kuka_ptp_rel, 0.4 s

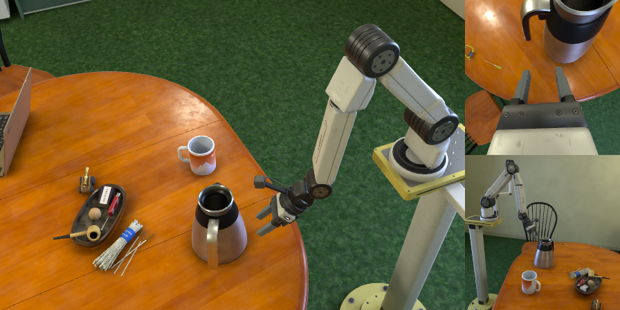R joints -2 34 138 23 -35 0, 511 -26 173, 65 -20 -73, -34 -94 -5, 41. Camera 808 673 1220, -21 -65 -73, -94 35 -4

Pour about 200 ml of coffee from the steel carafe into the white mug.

PTP_REL {A1 -5.99, A2 13.54, A3 -7.41, A4 4.43, A5 -19.41, A6 11.62}
GRIP(38.0)
